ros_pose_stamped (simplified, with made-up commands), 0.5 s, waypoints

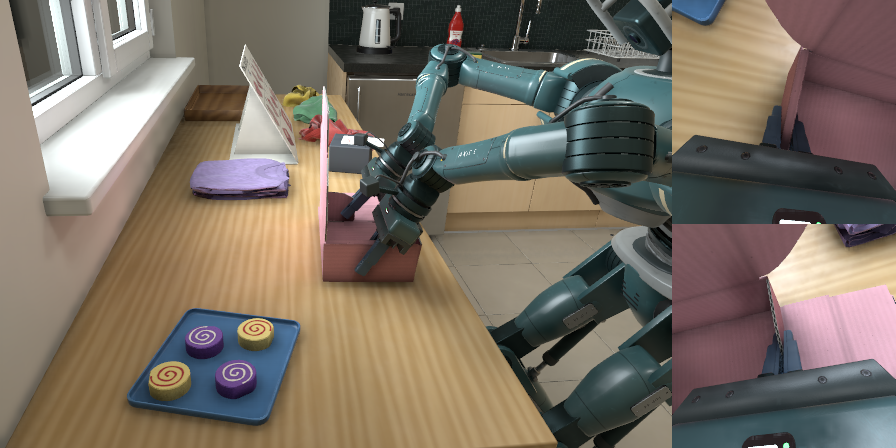R 555 -130 27, 64 0 -77, 0 -100 0, 2. L 545 109 33, 52 0 -85, 2 -100 1, 9. Base. Camera 646 887 488, -6 -90 -43, -100 5 4
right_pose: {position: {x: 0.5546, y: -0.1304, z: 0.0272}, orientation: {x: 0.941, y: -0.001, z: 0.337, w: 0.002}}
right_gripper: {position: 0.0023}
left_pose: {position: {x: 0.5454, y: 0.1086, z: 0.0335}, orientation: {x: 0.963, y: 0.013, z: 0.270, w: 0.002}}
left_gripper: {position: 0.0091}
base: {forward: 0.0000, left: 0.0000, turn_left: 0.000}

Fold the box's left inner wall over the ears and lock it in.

right_pose: {position: {x: 0.5538, y: -0.1317, z: 0.0223}, orientation: {x: 0.944, y: -0.001, z: 0.330, w: 0.004}}
right_gripper: {position: 0.0000}
left_pose: {position: {x: 0.5462, y: 0.1080, z: 0.0194}, orientation: {x: 0.963, y: 0.019, z: 0.270, w: 0.006}}
left_gripper: {position: 0.0066}
base: {forward: 0.0000, left: -0.0001, turn_left: 0.000}
